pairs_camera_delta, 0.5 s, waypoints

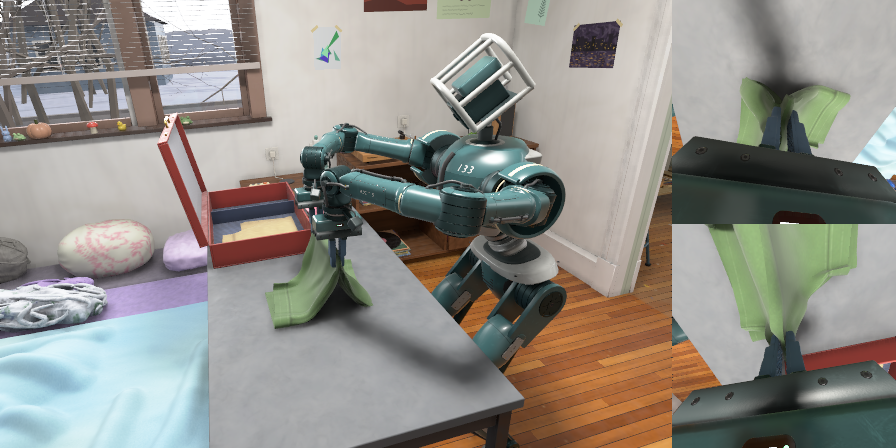R -57 11 1253, 1 92 40, -96 12 -25, 7. L 3 92 1062, 0 92 39, -96 11 -24, 10. Base. Camera 666, -5 -91 -40

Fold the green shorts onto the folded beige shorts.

R: position x=-3 y=-64 z=-28 rotation rx=-0.8 ry=-1.4 rz=+3.2 grip=-3 | L: position x=-3 y=-64 z=-28 rotation rx=-1.2 ry=-1.3 rz=+3.2 grip=-3 | base forward=+0 left=+0 turn_left=+0.0
